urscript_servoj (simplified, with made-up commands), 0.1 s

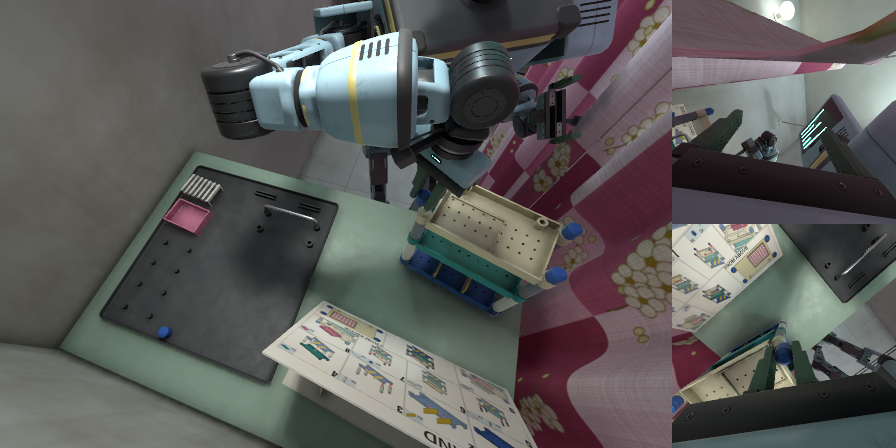R joints 142 41 -91 110 -69 104 -48, 431 -195 284, 6 -12 -99, -88 -47 1, 23. L joints -24 4 3 143 -12 51 104, 253 223 223, 55 -24 80, -81 9 58, 110. Torso joints 428. Base. Camera 682 -383 741, -45 6 -89, 20 98 -3
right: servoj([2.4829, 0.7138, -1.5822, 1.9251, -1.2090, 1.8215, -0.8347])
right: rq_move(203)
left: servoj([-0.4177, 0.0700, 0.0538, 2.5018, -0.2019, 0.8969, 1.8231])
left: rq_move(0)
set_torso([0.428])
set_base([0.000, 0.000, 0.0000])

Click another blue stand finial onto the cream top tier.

right: servoj([2.4711, 0.6856, -1.5788, 1.9056, -1.2203, 1.8161, -0.8549])
right: rq_move(255)
left: servoj([-0.4182, 0.0708, 0.0542, 2.5027, -0.2022, 0.8968, 1.8234])
set_base([0.000, 0.000, -0.0002])
